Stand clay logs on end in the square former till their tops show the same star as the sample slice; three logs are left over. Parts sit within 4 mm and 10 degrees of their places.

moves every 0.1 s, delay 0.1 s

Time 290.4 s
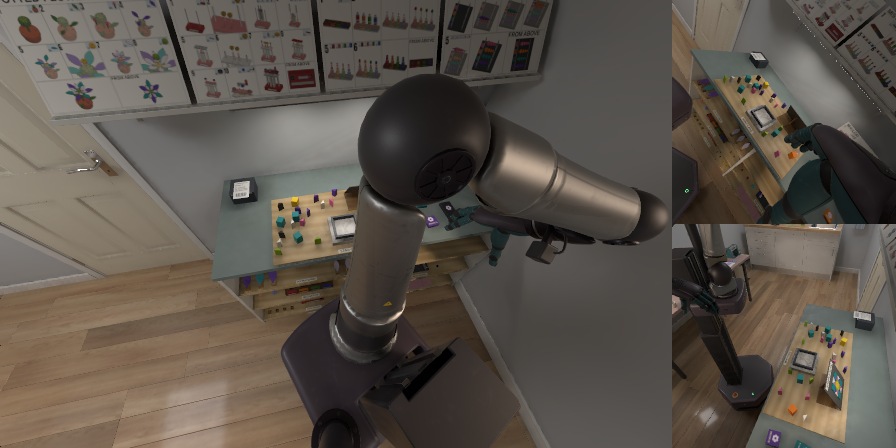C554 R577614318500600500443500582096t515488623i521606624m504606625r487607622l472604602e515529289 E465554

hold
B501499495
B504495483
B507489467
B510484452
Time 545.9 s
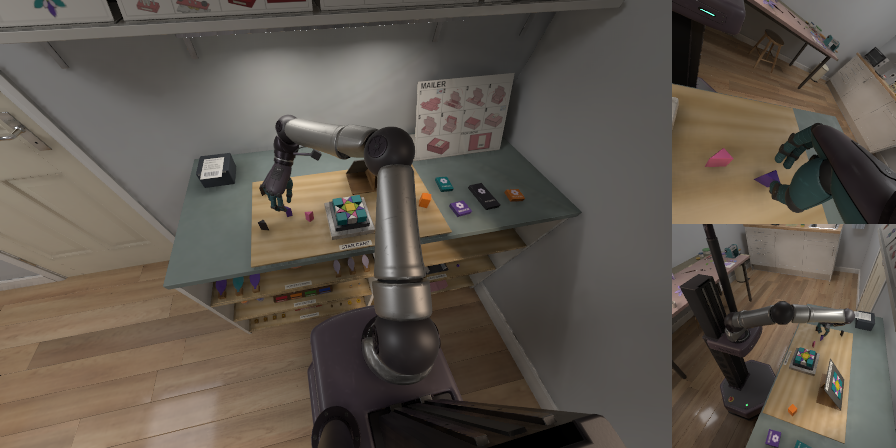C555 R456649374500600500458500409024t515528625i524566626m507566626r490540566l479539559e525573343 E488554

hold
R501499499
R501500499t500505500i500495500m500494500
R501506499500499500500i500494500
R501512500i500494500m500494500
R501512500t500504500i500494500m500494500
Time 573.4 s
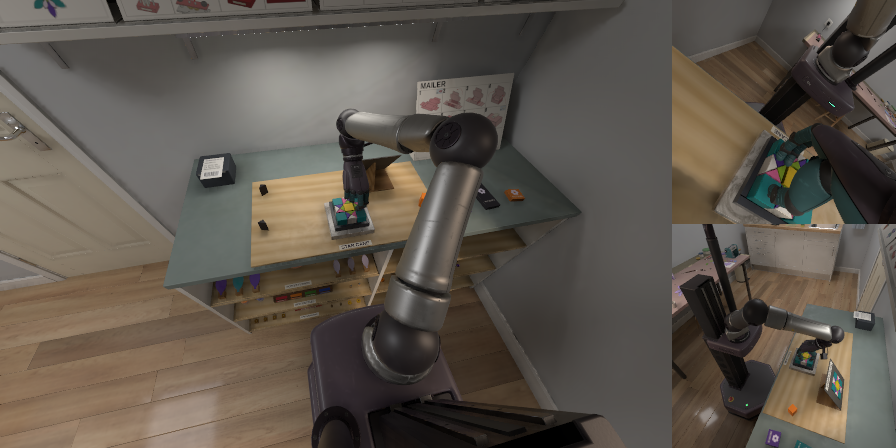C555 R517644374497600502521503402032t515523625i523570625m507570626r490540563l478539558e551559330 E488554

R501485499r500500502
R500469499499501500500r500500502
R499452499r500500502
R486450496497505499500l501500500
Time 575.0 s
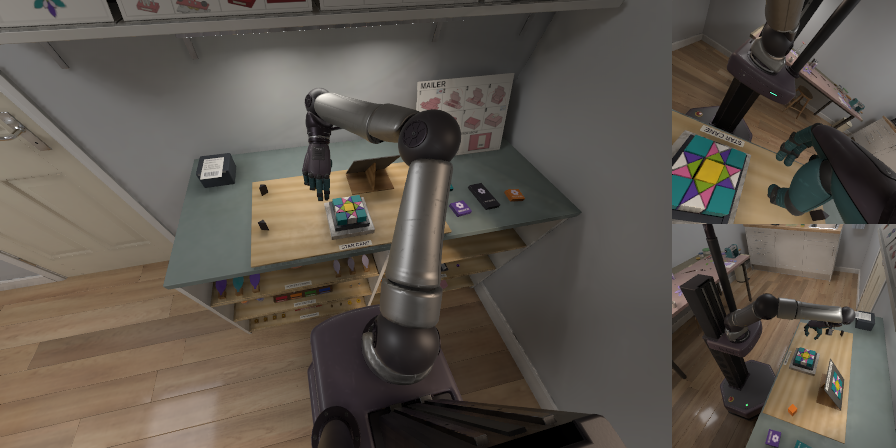C555 R490627368499599488497488401032t515523625i523570625m507570626r490540566l479539559e538560333 E488554

hold
hold
hold
hold
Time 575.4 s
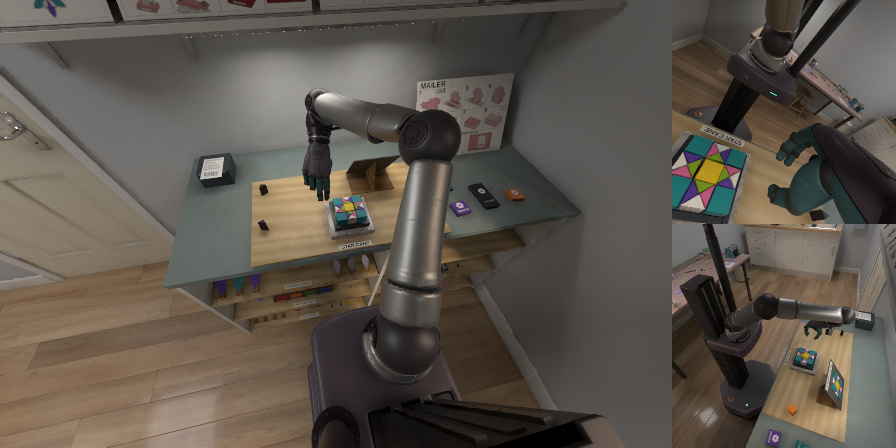C555 R490627368499599488497488401032t515523625i523570625m507570626r490540566l479539559e538560333 E488554

hold
hold
hold
hold
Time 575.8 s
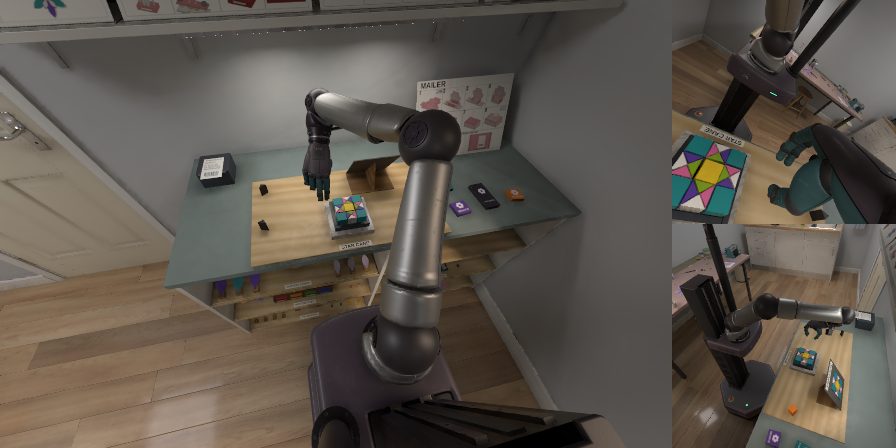C555 R490627368499599488497488401032t515523625i523570625m507570626r490540566l479539559e538560333 E488554

done
